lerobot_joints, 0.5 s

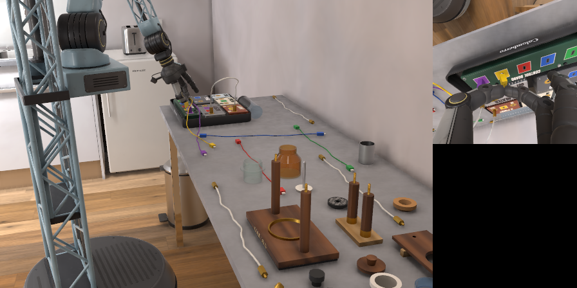R joints -64 42 -31 138 -7 -10 -7, 511 223 90, 39 -8 -92, 52 84 15, 0, tips 0 -11 159, 30 95 176, 0 7 161, -30 95 176. Torso joints 569. Base. Camera -250 -1659 599, 41 85 -33, 90 -44 -3
{"j1.pos": -63.6, "j2.pos": 42.4, "j3.pos": -30.8, "j4.pos": 137.6, "j5.pos": -6.7, "j6.pos": -10.2, "j7.pos": -7.1, "grip.pos": 0, "thumb_x.pos": 0.0, "thumb_y.pos": -11.4, "thumb_z.pos": 158.5, "index_x.pos": 30.3, "index_y.pos": 94.7, "index_z.pos": 176.3, "middle_x.pos": 0.0, "middle_y.pos": 6.8, "middle_z.pos": 161.3, "ring_x.pos": -30.3, "ring_y.pos": 94.6, "ring_z.pos": 176.1, "t1.pos": 568.7, "forward.pos": 0.0, "left.pos": 0.0, "turn_left.pos": 0.0}

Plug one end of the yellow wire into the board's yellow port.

{"j1.pos": -62.9, "j2.pos": 42.7, "j3.pos": -30.4, "j4.pos": 137.9, "j5.pos": -7.9, "j6.pos": -11.7, "j7.pos": -8.1, "grip.pos": 0, "thumb_x.pos": 0.0, "thumb_y.pos": -7.4, "thumb_z.pos": 156.6, "index_x.pos": 30.3, "index_y.pos": 97.9, "index_z.pos": 175.4, "middle_x.pos": 0.0, "middle_y.pos": -1.2, "middle_z.pos": 157.4, "ring_x.pos": -30.3, "ring_y.pos": 97.6, "ring_z.pos": 175.1, "t1.pos": 568.6, "forward.pos": 0.1, "left.pos": 0.0, "turn_left.pos": 0.0}
